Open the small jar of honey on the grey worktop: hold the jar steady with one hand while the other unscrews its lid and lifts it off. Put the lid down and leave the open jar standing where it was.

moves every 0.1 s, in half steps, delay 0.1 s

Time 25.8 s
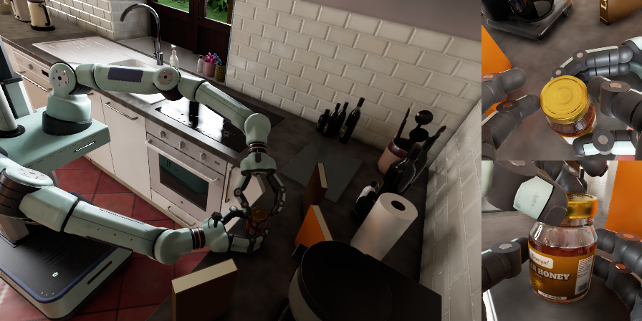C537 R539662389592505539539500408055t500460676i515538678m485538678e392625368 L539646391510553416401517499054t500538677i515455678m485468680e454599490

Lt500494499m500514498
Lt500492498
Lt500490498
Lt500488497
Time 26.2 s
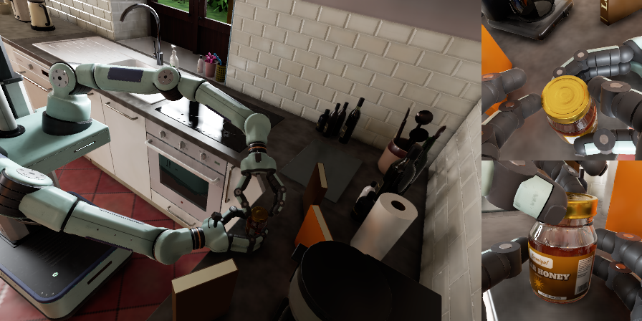C537 R539662389592505539539500408055t500460676i515538678m485538678e392625368 L539646391510553416401517499054t500538677i515455678m485468680e454599490

hold
hold
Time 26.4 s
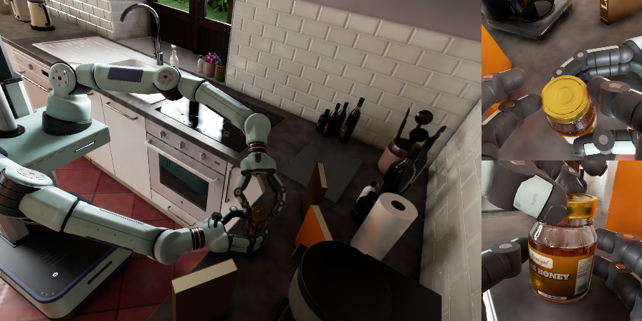C537 R539662389592505539539500408055t500460676i515538678m485538678e392625368 L539646391510553416401517499053t500537676i515455678m485467680e454599490

L498500499500494500500
L498500499500488500500
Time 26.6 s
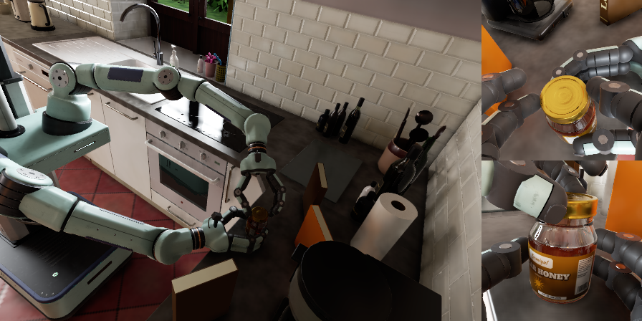C537 R539662389592505539539500408055t500460676i515538678m485538678e392625368 L539646391511553416401517497053t500536676i515455678m485467680e454597492

L496500499502480501500t500499501
L496500499502472501500
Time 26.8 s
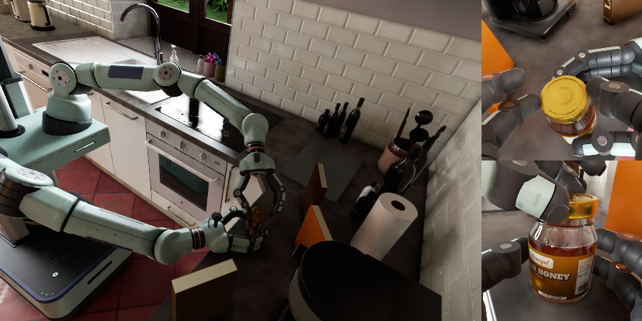C537 R539662389592505539539500408055t500461676i515538678m485538678e392625368 L539646391517553417402517491054t500537677i515455678m485467680e454592496

L494500498500466500500t500498501
L494500495499464502500t500495500
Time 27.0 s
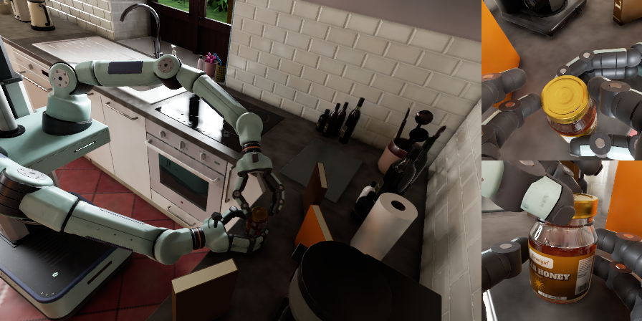C537 R539662389592505539539500408055t500461676i515538678m485538678e392625368 L539645391525553419403517482055t500539677i515455678m485468680e452586499

L494502495499464502500t500492499
L494502495500462500500t500490497
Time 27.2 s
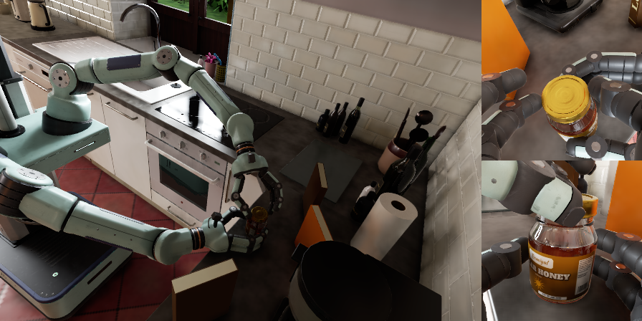C537 R539662389592505539539500408055t500461676i515538678m485538678e392625368 L539645391538553424407517466054t500538678i515455678m485468680e450580500

L494502495502462501500
L495502494502462501500t500498499
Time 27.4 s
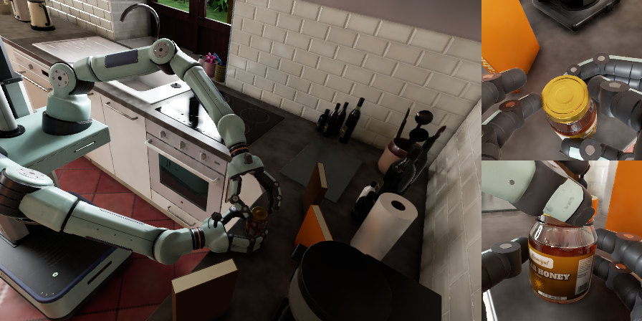C537 R539662389592505539539500408055t500461676i515538678m485538678e393625368 L539646391545553428412517456053t500537677i515455678m485467680e447574497

L496502495500462500500t500498499
L496502495500462500500t500497499
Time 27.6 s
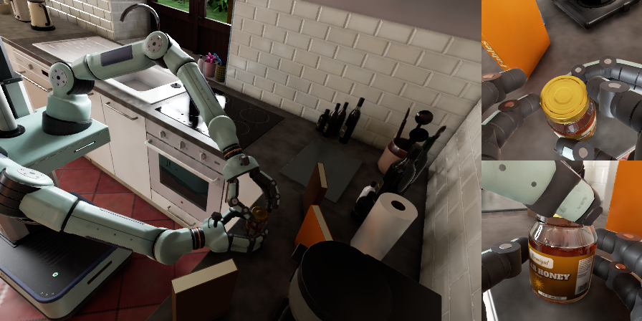C537 R539662389592505539539500408055t500460676i515538678m485538678e392625368 L539646391557553437420517442054t500538677i515455678m485468680e444568491

L496502495502462501500t500494499
L496500492502462501500t500492499e438464394
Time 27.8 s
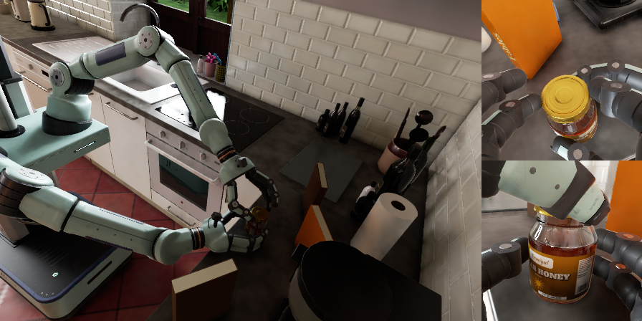C537 R539662389592505539539500408055t500461676i515538678m485538678e392625368 L539646391563553443427516434054t500538677i515455678m485468680e438563481

L497500493500462500500t500490499e441478398
L498502496500466500500
